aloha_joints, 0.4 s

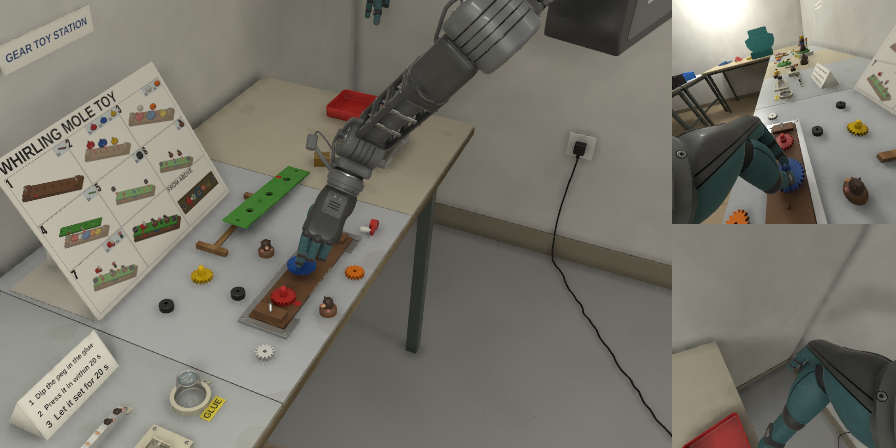R joints 81 17 -91 91 -125 88 -57, 560 25 200, -1 32 -95, 74 -64 -22, 72, tips 15 -12 123, 16 105 124, 6 44 75, -10 40 66. L joints 69 112 -122 116 24 -63 166, 187 674 45, 29 16 -94, 48 -88 0, 1, tips 16 -36 124, 16 -61 125, 7 -44 67, -10 -41 59. Torso joints 385. Base. Camera -514 1403 862, 52 -61 -59, -75 -66 1
[1.198, 1.947, -2.129, 2.028, 0.427, -1.104, 2.898, 0.01, 0.016, -0.036, 0.124, 0.016, -0.061, 0.125, 0.007, -0.044, 0.067, -0.010, -0.041, 0.059, 1.421, 0.291, -1.590, 1.596, -2.186, 1.532, -0.989, 0.75, 0.015, -0.012, 0.123, 0.016, 0.105, 0.124, 0.006, 0.044, 0.075, -0.010, 0.040, 0.066, 0.385, 0.000, 0.000, 0.000]

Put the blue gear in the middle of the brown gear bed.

[1.187, 1.966, -2.135, 2.028, 0.397, -1.064, 2.888, 0.00, 0.015, -0.041, 0.122, 0.016, -0.056, 0.124, 0.007, -0.044, 0.067, -0.010, -0.041, 0.059, 1.421, 0.291, -1.590, 1.596, -2.186, 1.532, -0.989, 0.75, 0.015, -0.012, 0.123, 0.016, 0.106, 0.124, 0.006, 0.044, 0.075, -0.010, 0.040, 0.066, 0.385, 0.000, 0.000, 0.000]
